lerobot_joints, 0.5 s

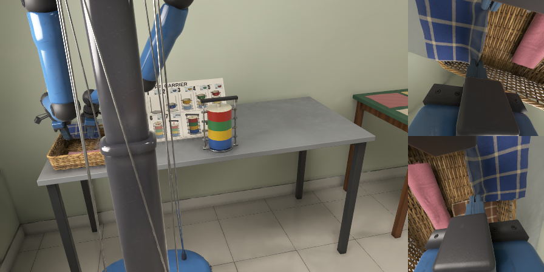R joints -53 25 53 -11 -55 -33, 450 223 82, 35 22 -91, 93 -2 36, 2. L joints 24 -5 92 12 -70 -119, 454 337 82, 36 -6 -93, -93 2 -36, 5. Torso joints 840. Base. Camera -1097 -84 715, 90 -15 -42, -18 -98 -4
{"right_j1.pos": -53.2, "right_j2.pos": 24.7, "right_j3.pos": 52.9, "right_j4.pos": -10.8, "right_j5.pos": -55.2, "right_j6.pos": -33.2, "right_grip.pos": 2, "left_j1.pos": 24.5, "left_j2.pos": -4.7, "left_j3.pos": 92.4, "left_j4.pos": 12.3, "left_j5.pos": -70.2, "left_j6.pos": -118.9, "left_grip.pos": 5, "t1.pos": 840.3, "forward.pos": 0.0, "left.pos": 0.0, "turn_left.pos": 0.0}

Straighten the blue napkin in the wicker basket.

{"right_j1.pos": -55.7, "right_j2.pos": 19.7, "right_j3.pos": 60.3, "right_j4.pos": -7.9, "right_j5.pos": -57.7, "right_j6.pos": -32.4, "right_grip.pos": 0, "left_j1.pos": 27.2, "left_j2.pos": -9.1, "left_j3.pos": 96.7, "left_j4.pos": 12.1, "left_j5.pos": -72.5, "left_j6.pos": -121.3, "left_grip.pos": 7, "t1.pos": 840.3, "forward.pos": 0.0, "left.pos": -0.1, "turn_left.pos": 0.0}
